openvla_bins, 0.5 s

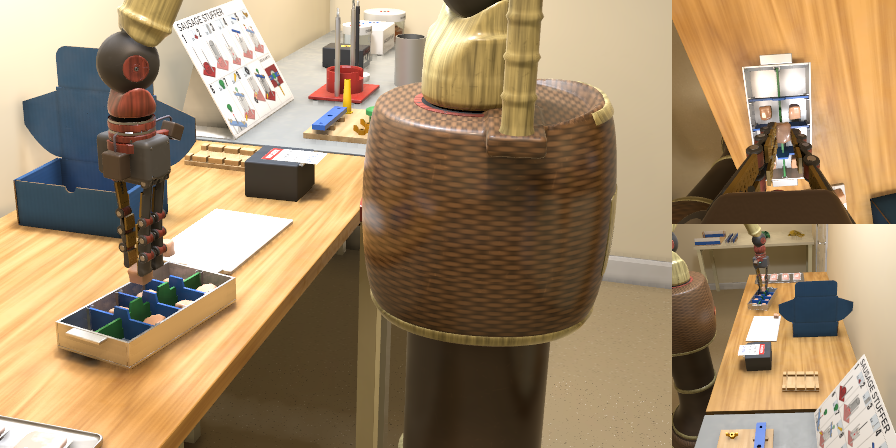R -277 45 1468, -1 93 37, -86 -20 46, 23. Camera 673, 1 -94 -35

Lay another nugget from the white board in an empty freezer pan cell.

123 162 70 127 126 128 44
